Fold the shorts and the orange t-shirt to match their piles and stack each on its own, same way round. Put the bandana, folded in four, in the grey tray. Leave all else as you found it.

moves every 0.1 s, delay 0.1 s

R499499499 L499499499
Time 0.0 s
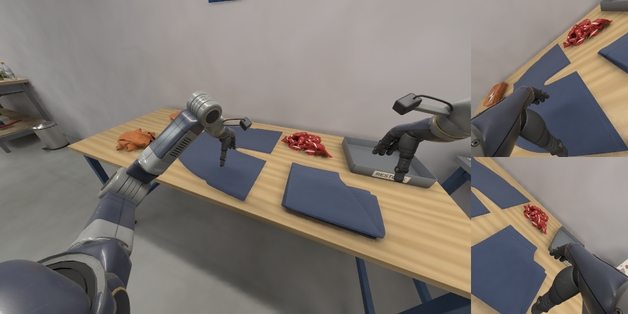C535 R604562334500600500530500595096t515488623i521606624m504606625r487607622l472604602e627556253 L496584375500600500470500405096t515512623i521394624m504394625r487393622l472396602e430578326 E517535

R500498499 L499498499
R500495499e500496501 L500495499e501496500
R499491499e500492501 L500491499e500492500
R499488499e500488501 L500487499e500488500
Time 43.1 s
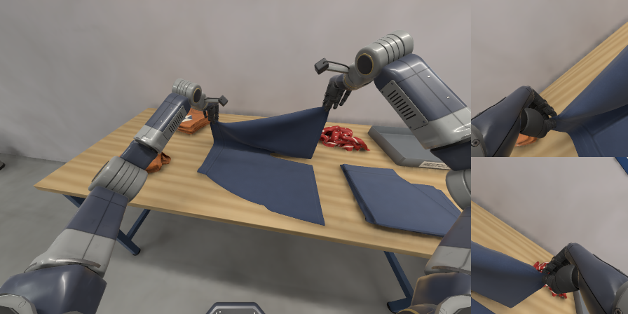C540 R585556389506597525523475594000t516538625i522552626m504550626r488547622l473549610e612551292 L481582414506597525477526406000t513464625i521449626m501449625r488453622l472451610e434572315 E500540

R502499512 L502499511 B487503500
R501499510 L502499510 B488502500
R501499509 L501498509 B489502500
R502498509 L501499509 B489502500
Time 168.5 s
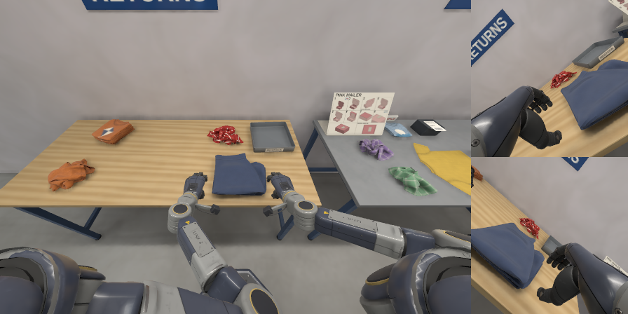C549 R544653343493593536484463591052t515513625i521580626m504580626r487581622l472582610e620592266 L467654343502592539495539408052t515487624i521420626m504420625r487419621l473417609e512604244 E500549

R507477508495503499500 L498497500e506487514
R504487503
hold
R499499499500500500500
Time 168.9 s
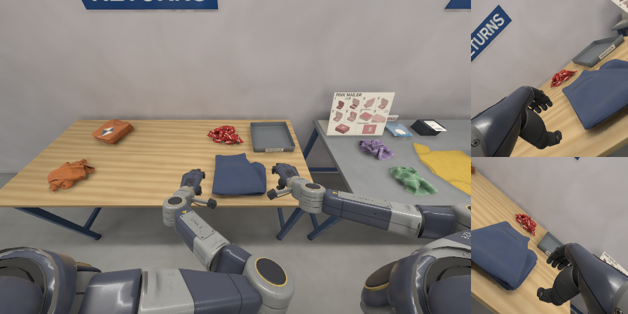C549 R548644346495595529487470595052t515513625i521580626m504580626r487581622l472582610e622580273 L465651343502593537494537407052t515487624i521420626m504420625r487419621l473417609e516596252 E500549

hold
hold
hold
hold
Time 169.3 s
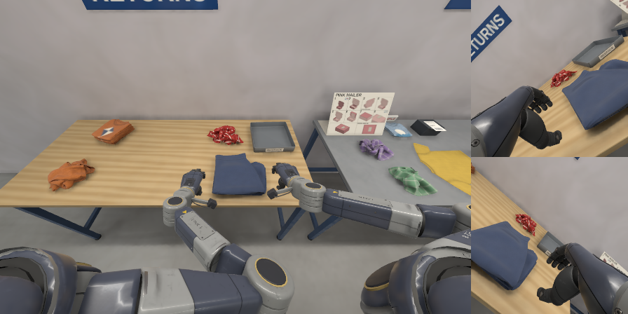C549 R548644346495595529487470595052t515513625i521580626m504580626r487581622l472582610e622580273 L465651344502593537494537407052t515487624i521420626m504420625r487419621l473417609e516596253 E500549

R499499498
L498498500501500500500
L496497502503499501500
L494496504505499502500
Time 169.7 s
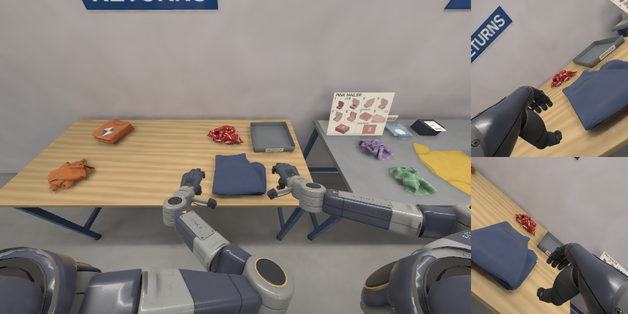C549 R548644346495595529487470595052t515513625i521580626m504580626r487581622l472582610e622580273 L465651344501592538494538408052t515487624i521420626m504420625r487419621l473417609e516596253 E500549

L492494504506498503500
L490492505507497504500
L488490506508497505500
L487488507510497505500
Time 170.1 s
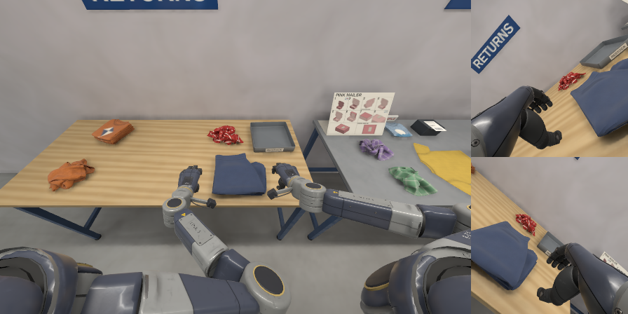C549 R548644346495595529487470595052t515513625i521580626m504580626r487581622l472582610e622580273 L461648347495588547495546412052t515487624i521420626m504420625r487419621l473417609e515599250 E500549

L486486507511496505500
L484484507512494505500
L482482506512494505500
L481482505512493504500
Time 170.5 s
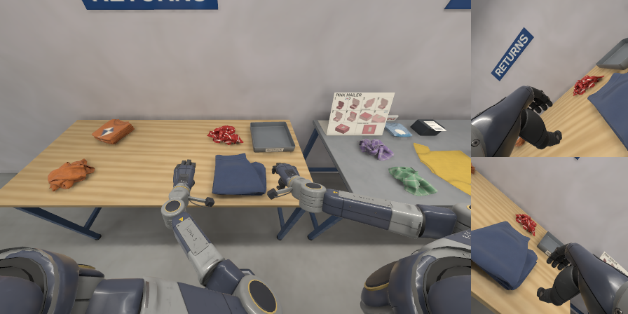C549 R548644346495595529487470595052t515513625i521580626m504580626r487581622l472582610e622580273 L455641351485579560497560420052t515487624i521420626m504420625r487419621l473417609e511605245 E500549

L480481504513492503500
L480481503512492502500
L479482502511492502500
L479483501511491500500e473522484
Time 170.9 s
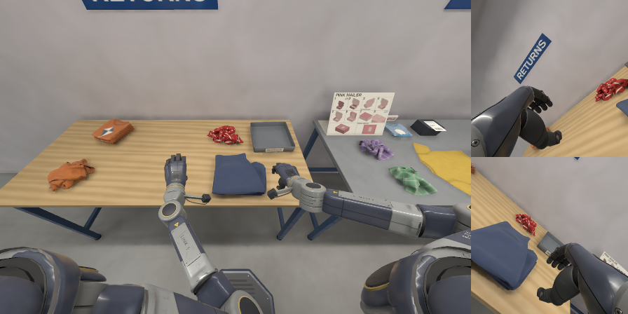C549 R548644346495595529487470595052t515513625i521580626m504580626r487581622l472582610e622580273 L446632353474566570503573432052t515487624i521420626m504420625r487419621l473417609e504613239 E500549

L479486500510491498500e470522485
L478489500508491497500e470520489
L478492501506491495500e468519492
L480495502503493494500e465520494
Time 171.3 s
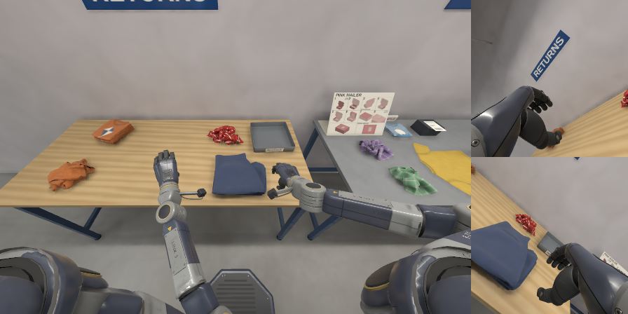C549 R548644346495595529487470595052t515513625i521580626m504580626r487581622l472582610e622580273 L437626354466557575513581443052t515487624i521420626m504420625r487419621l473417609e492622233 E500549

L482498503501494492500e463518498
L482501505500495491500e462517502
L485503508498496491500
L487504511496498491500
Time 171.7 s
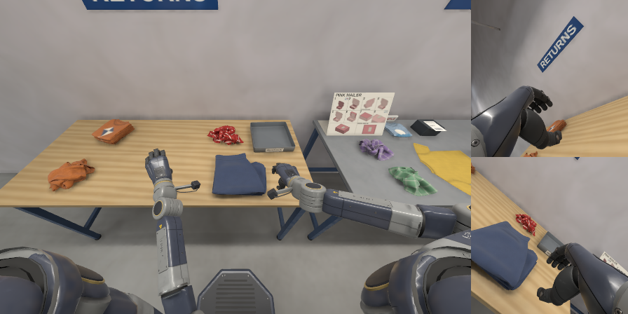C549 R548644346495595529487470595052t515513625i521580626m504580626r487581622l472582610e622580273 L429627357467561572528579446052t515487624i521420626m504420625r487419621l473417609e476629231 E500549

L491505513493500491500
L495505515491502491500
L501504516490504492500
L506502515489506493500
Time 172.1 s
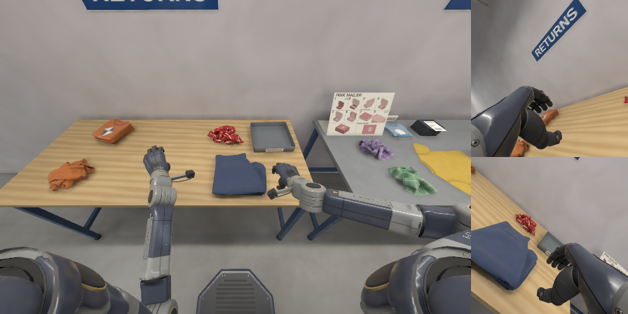C549 R548644346495595529487470595052t515513625i521580626m504580626r487581622l472582610e623580273 L427629363476572565537569437052t515487624i521420626m504420625r487419621l473417609e456635237 E500549

L511501514488508494500e457497527
L516500512487509495500e461494529
L521499510487510495500e464491531
L524497507486512496500e467488531
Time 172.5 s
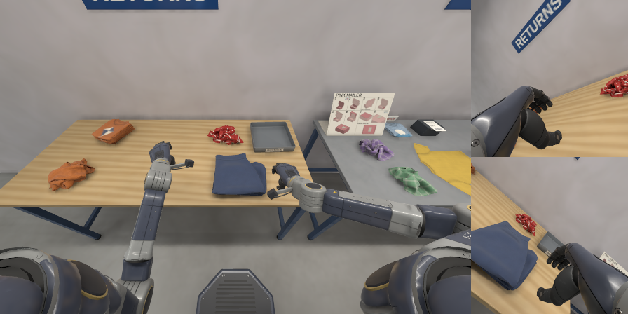C549 R548644346495595529487470595052t515513625i521580626m504580626r487581622l472582610e623580273 L433631369490585552534552422052t515487624i521420626m504420625r487419621l473417609e437634248 E500549

L525496504486513498500e471486531
L525494501487513499500e474485530
L524493498488513500500e477484528
L522492496489513501500e480483527
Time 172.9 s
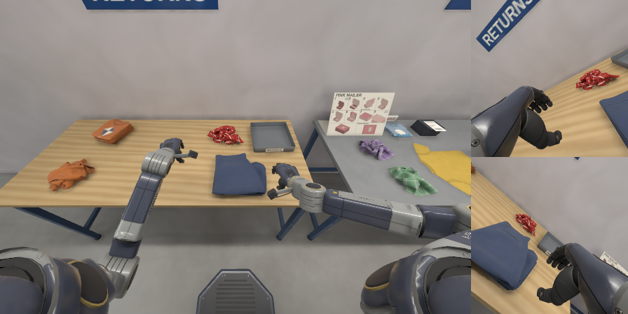C549 R548644346495595529487470595052t515513625i521580626m504580626r487581622l472582610e623580273 L444629370501594535519534408052t515487624i521420626m504420625r487419621l473417609e425628261 E500549

L519492494489512501500e484483525
L517491493490510502500e487484523
L515491493492509502500e489485520
L513492492493509502500e491486517
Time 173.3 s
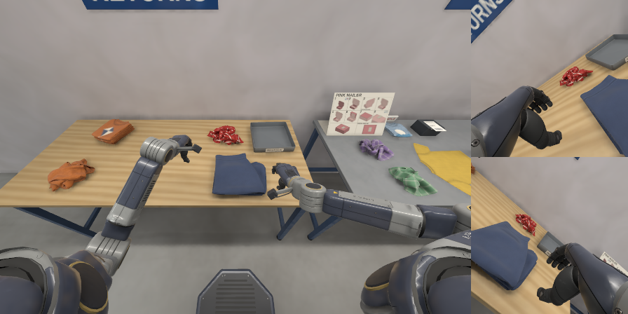C549 R548644346495595529487470595052t515513625i521580626m504580626r487581622l472582610e623580273 L453626367503598519502519402052t515487624i521420626m504420625r487419621l473417609e417621272 E500549

L510493493494508502500e493488515
L508494494495506502500e495489513
L506495495496504501500e496491510
L504496496498503500500
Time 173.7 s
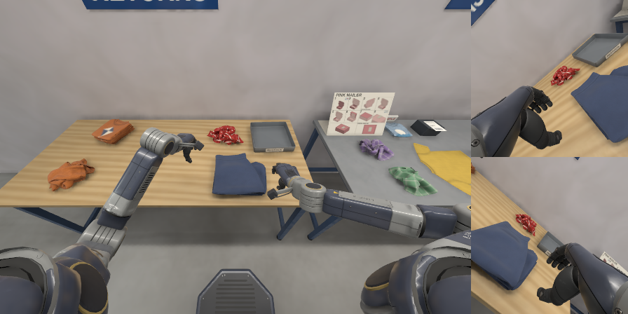C549 R548644346495595529487470595052t515513625i521580626m504580626r487581622l472582610e623580273 L457624364501599510491510401052t515487624i521420626m504420625r487419621l473417609e414616278 E500549

L502498497499502500500
hold
hold
hold
B500501500
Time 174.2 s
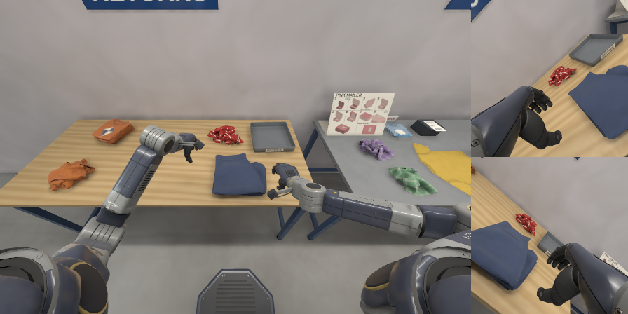C549 R548644346495595529487470595052t515513625i521580626m504580626r487581622l472582610e623580273 L458623364501600509488509401052t515487624i521420626m504420625r487419621l473417609e413615279 E500549

B500505500
B501510500
B503515500
B504519499
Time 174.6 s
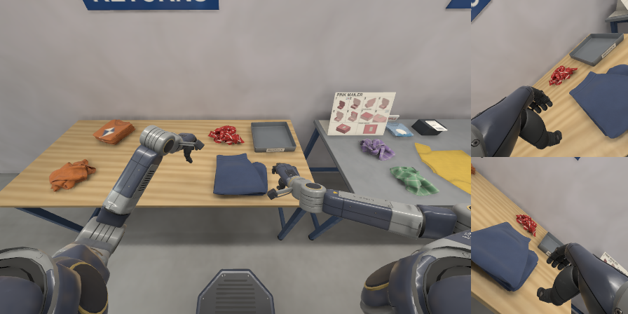C549 R548644346495595529487470595052t515513625i521580626m504580626r487581622l472582610e622580273 L458623364501600509488509401052t515487624i521420626m504420625r487419621l473417609e413615279 E500549

B504524499
B504529500
L499499498 B505533500
L499499498500500500500 B506537499
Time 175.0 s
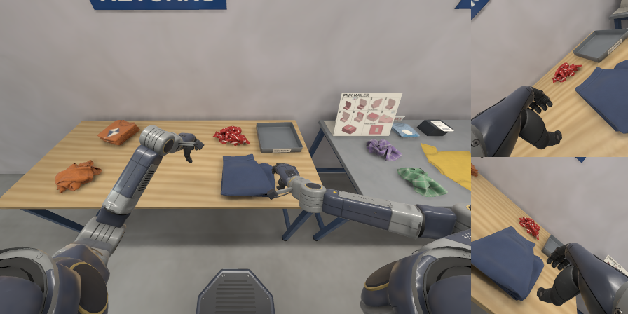C549 R548644346495595529487470595052t515513625i521580626m504580626r487581622l472582610e624580273 L458623364501600509488509401052t515487624i521420626m504420625r487419621l473417609e415615279 E500549

B507541499
L498500499 B507545499
B508549499
B508552499
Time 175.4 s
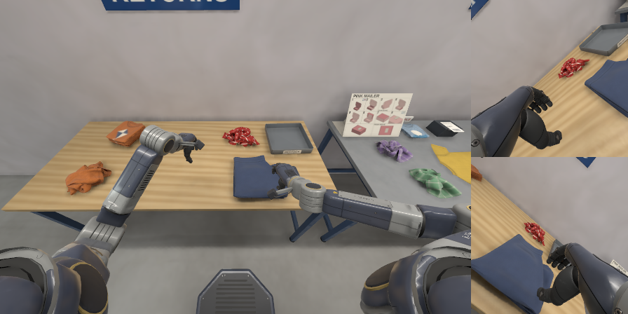C549 R548644346495595529487470595052t515513625i521580626m504580626r487581622l472582610e625580273 L458623364501600509488509401052t515487624i521420626m504420625r487419621l473417609e416614279 E500549

B509556499
B509559499
B510561499
B510563499
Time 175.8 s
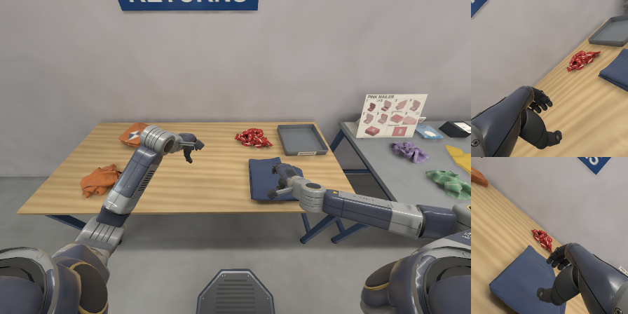C549 R548644346495595529487470595052t515513625i521580626m504580626r487581622l472582610e626580273 L458623363501600509488509401052t515487624i521420626m504420625r487419621l473417609e416615279 E500549

B510566499
B510568499
B511569499
B512570499
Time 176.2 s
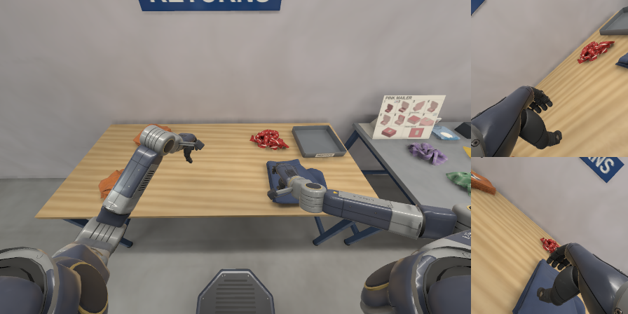C549 R548644346495595529487470595052t515513625i521580626m504580626r487581622l472582610e626580272 L458623363501600509488509401052t515487624i521420626m504420625r487419621l473417609e417615279 E500549

B512571499
B511572499
B511572498
B512572498
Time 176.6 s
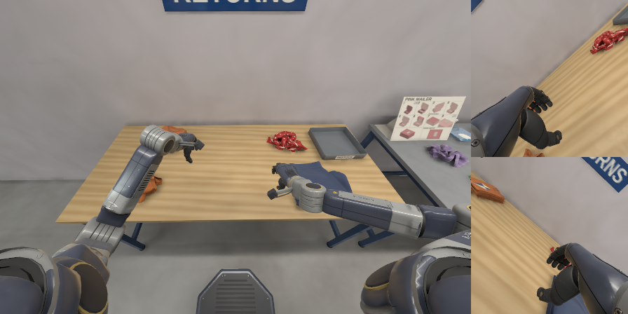C549 R548644346495596529487470595052t515513625i521580626m504580626r487581622l472582610e626580272 L458623363501600508488509401052t515487624i521420626m504420625r487419621l473417609e417615278 E500549

B512571499
B511570499
B511569499
B511568499
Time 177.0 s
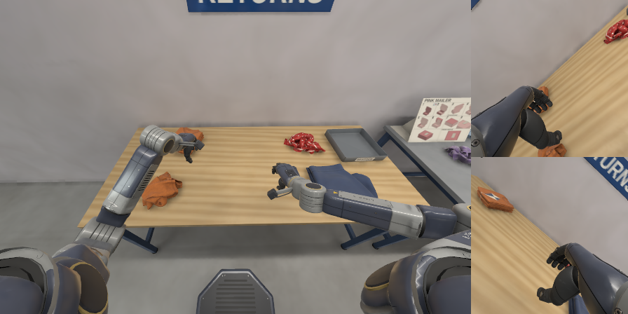C549 R548644346495595529487470595052t515513625i521580626m504580626r487581622l472582610e627580272 L458623363501600509488509401052t515487624i521420626m504420625r487419621l473417609e418615279 E500549

B510567499
B510565499
B510562499
B510559499
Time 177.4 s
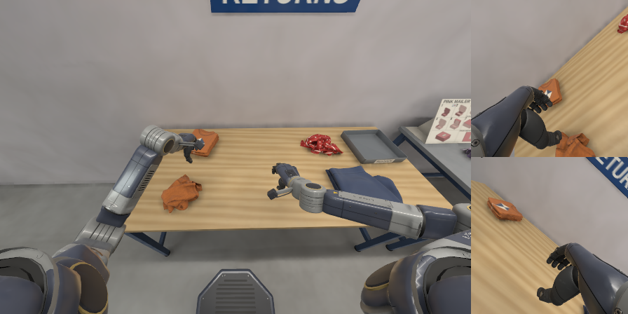C549 R548644346495595529487470595052t515513625i521580626m504580626r487581622l472582610e626580272 L458623363501600509488509401052t515487624i521420626m504420625r487419621l473417609e417615279 E500549

B509556499
B508553499
B508550499
B508546499
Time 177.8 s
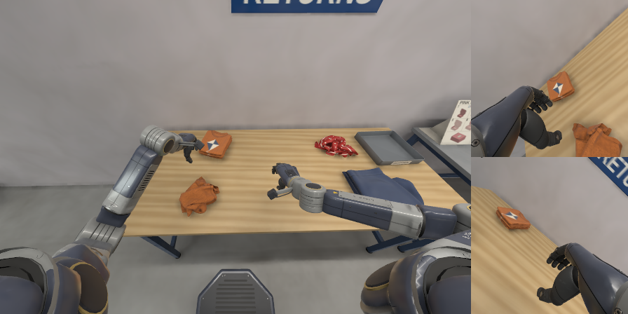C549 R548644346495596529487470595052t515513625i521580626m504580626r487581622l472582610e626580272 L458623363501600508488509401052t515487624i521420626m504420625r487419621l473417609e417615279 E500549

B507542499
B506539499
B505535499
B505530500
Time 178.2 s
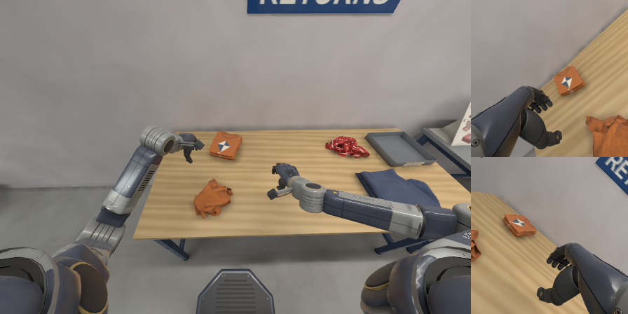C549 R548644346495595529487470595052t515513625i521580626m504580626r487581622l472582610e625580273 L458623363501600509488509401052t515487624i521420626m504420625r487419621l473417609e416615279 E500549

B504525500
B503520500
B502516499
B502511499
